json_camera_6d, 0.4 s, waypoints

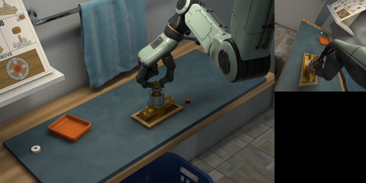R 59 -17 1327, 6 84 54, -96 20 -21, 9, tips 22 36 129, 24 74 130, 8 54 75, -13 52 68. Camera 814, -6 -85 -53
{"arm": {"position": [0.059, -0.017, 1.327], "rotation": [0.281, 0.501, -0.819, -0.958, 0.197, -0.209], "gripper": 0.009, "thumb": [0.022, 0.036, 0.129], "index": [0.024, 0.074, 0.130], "middle": [0.008, 0.054, 0.075], "ring": [-0.013, 0.052, 0.068]}}

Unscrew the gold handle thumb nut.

{"arm": {"position": [0.057, -0.016, 1.325], "rotation": [0.728, 0.331, -0.601, -0.684, 0.419, -0.598], "gripper": 0.000, "thumb": [0.022, 0.039, 0.127], "index": [0.024, 0.070, 0.128], "middle": [0.008, 0.054, 0.075], "ring": [-0.013, 0.052, 0.068]}}
